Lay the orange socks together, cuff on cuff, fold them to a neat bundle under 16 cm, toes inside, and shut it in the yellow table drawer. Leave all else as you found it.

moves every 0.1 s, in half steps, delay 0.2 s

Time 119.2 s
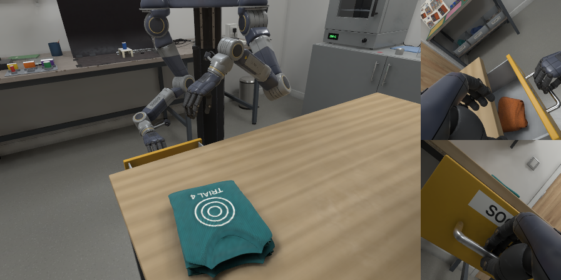C530 R447644460531579447539438431001t515540624i521555625m504556625r487558621l473557609e458597563 L485588454495600496583507556055t515488624i521418626m504418625r487418622l472416610e562584504

R539492442 L557492509498490502500
R532492453 L533494507498494500500
R525494466
R520496476
R516496480
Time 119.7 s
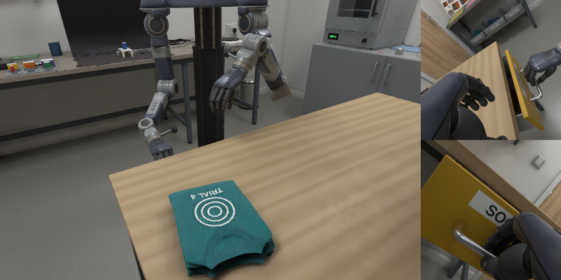C530 R456644443531579446539438431001t516539624i522555624m504556625r487558621l473556609e437601560 L504586456492599493575511565055t515488624i521418626m504418625r487418622l472416610e568589517

R514494483
R513494487
R511494489
R509494491
R509494493i499496499l499499500 L502498502
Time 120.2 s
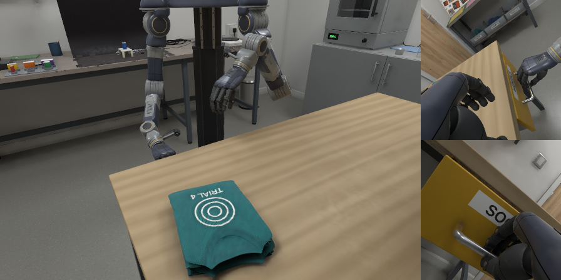C530 R460644437531578446538438432001t516540624i522555624m504556625r487558621l473557609e423600555 L504586456492599493575511566055t515488624i521418626m504418625r487418622l472416610e568589517

R508494495502500500500i499497499
Ri500498500m499500500
R506496497500500500500m500498499l499498500
hold
Rt503520492l500498500
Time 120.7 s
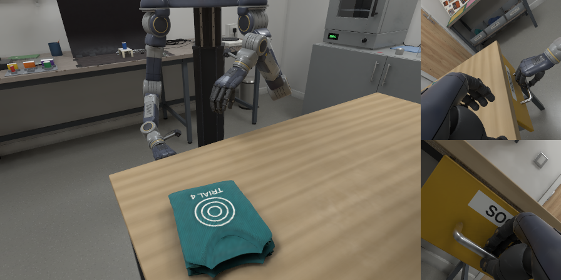C530 R461644435531579447538438431001t516538624i521553624m504555624r487557621l472556609e421599553 L504585456492599493575511566055t515488624i521418626m504418625r487418622l472416610e568589517

Rl501498499
R500498502500500500500l501497499
Ri500500499l500498499
R502498500t503521492i500499499
hold
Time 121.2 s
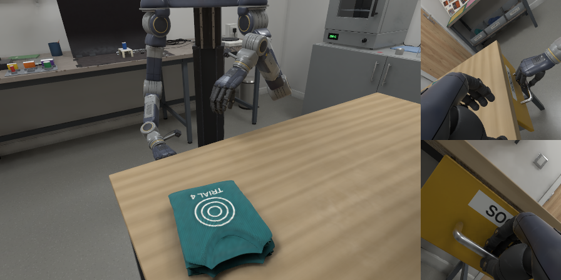C530 R460644435531578446539438432000t516539624i521553624m504554624r487557620l472555609e422599553 L504586456492599493575511566055t515488624i521418626m504418625r487418622l472416610e568589517

R500498502500500500500m500498499l501498500
hold
Rt502520492
Rt502519492
R500498502500500500500
Rl501497499
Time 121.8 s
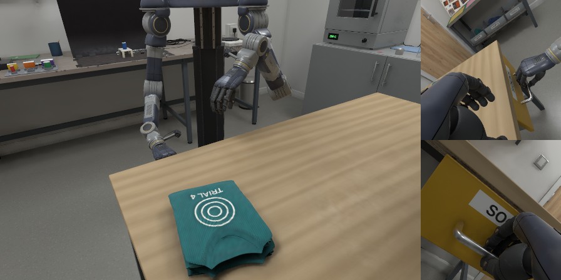C530 R460644436531578446539438432000t516539624i522554624m504554624r487557621l473556609e422599553 L504586456492599493575511566055t515488624i521418626m504418625r487418622l472416610e568589517

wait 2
Rt502515495r500499500
R504496500502502498500t501506498i500499500m500499500l500499500
R506494497504502498500t500499500i500501500m500501500r500501500l500501500
R506494497t500499500i500503500m500502500r500502500l500502500
Rt500499499i500504500m500504500r500504500
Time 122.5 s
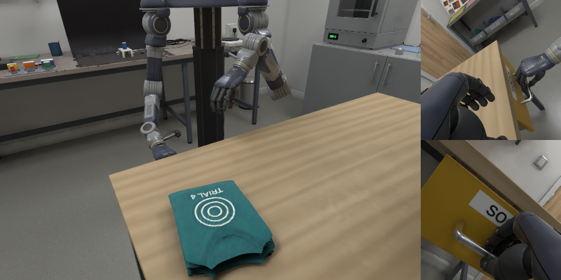C530 R461644435531578446539438432001t516538624i522554624m504554624r487557621l473556609e422599553 L504585456492599493575511566055t515488624i521418626m504418625r487418622l472416610e568589517

Rt501499499i500505500m500505500r500505500l500505500
Rt501491499i500512501m500512501r500510500l500510500
Rt501488499i500511501m500512501r500510501
Rt500489500i500509501l500509500
Rt499496500i499504500l500507500
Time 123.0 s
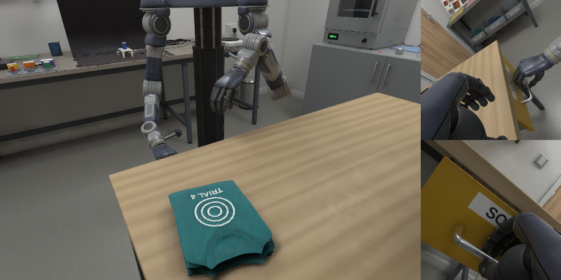C530 R461643435531579446539438432019t516530624i522564625m504563624r487566621l473564609e421599552 L504586456492599493575511566055t515488624i521418626m504418625r487418622l472416610e568589517

Rm500502500
hold
R498500504
hold
R498498504
